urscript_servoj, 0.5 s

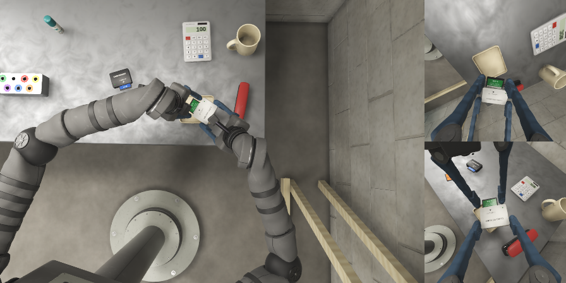R joints 57 42 -48 95 -126 83 -64, 645 -151 132, 36 54 -76, 93 -25 26, 68. L joints 80 4 -72 66 -141 101 101, 656 -77 133, 21 -23 -95, 93 -24 26, 49. Camera 489 -200 1102, 8 2 -100, 31 -95 0
servoj([0.9969, 0.7323, -0.8433, 1.6558, -2.2005, 1.4453, -1.1116]) # right
rq_move(115) # right
servoj([1.3964, 0.0778, -1.2489, 1.1445, -2.4667, 1.7638, 1.7550]) # left
rq_move(154) # left

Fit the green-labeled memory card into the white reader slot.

rq_move(134) # right
servoj([1.3792, 0.1312, -1.2457, 1.1592, -2.4546, 1.7470, 1.7232]) # left
